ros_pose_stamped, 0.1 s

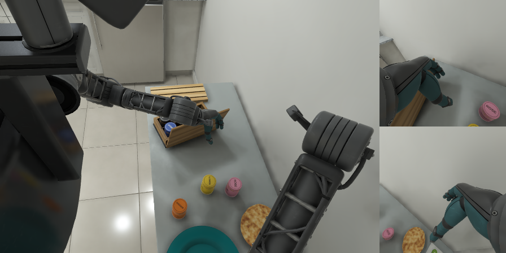R 630 -19 484, 5 9 -99, 97 25 7, 96, tips 15 -12 123, 21 106 124, 4 106 125, -13 107 122. L 489 262 228, 33 -24 -91, -59 -81 0, 67, tips 15 -6 125, 24 -87 126, 6 -87 126, -10 -40 66. Base. Camera 254 -237 943, 16 60 -79, 98 -15 8
right_pose: {position: {x: 0.6299, y: -0.0189, z: 0.4844}, orientation: {x: -0.612, y: -0.789, z: -0.050, w: 0.007}}
right_gripper: {position: 0.0960}
right_thumb: {thumb_x: 0.0149, thumb_y: -0.0120, thumb_z: 0.1231}
right_index: {index_x: 0.0211, index_y: 0.1056, index_z: 0.1242}
right_middle: {middle_x: 0.0039, middle_y: 0.1063, middle_z: 0.1253}
right_ring: {ring_x: -0.0126, ring_y: 0.1067, ring_z: 0.1216}
left_pose: {position: {x: 0.4893, y: 0.2622, z: 0.2278}, orientation: {x: 0.930, y: -0.303, z: 0.200, w: 0.064}}
left_gripper: {position: 0.0665}
left_thumb: {thumb_x: 0.0148, thumb_y: -0.0059, thumb_z: 0.1248}
left_index: {index_x: 0.0239, index_y: -0.0875, index_z: 0.1257}
left_middle: {middle_x: 0.0059, middle_y: -0.0874, middle_z: 0.1255}
left_ring: {ring_x: -0.0097, ring_y: -0.0404, ring_z: 0.0658}
base: {forward: 0.0000, left: 0.0000, turn_left: 0.000}

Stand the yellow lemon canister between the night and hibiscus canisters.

right_pose: {position: {x: 0.6299, y: -0.0188, z: 0.4842}, orientation: {x: -0.612, y: -0.789, z: -0.050, w: 0.007}}
left_pose: {position: {x: 0.4833, y: 0.2151, z: 0.1959}, orientation: {x: 0.923, y: -0.319, z: 0.202, w: 0.069}}
left_gripper: {position: 0.0669}
left_thumb: {thumb_x: 0.0147, thumb_y: -0.0060, thumb_z: 0.1248}
left_index: {index_x: 0.0239, index_y: -0.0877, index_z: 0.1257}
left_middle: {middle_x: 0.0058, middle_y: -0.0876, middle_z: 0.1255}
base: {forward: -0.0001, left: 0.0000, turn_left: 0.000}
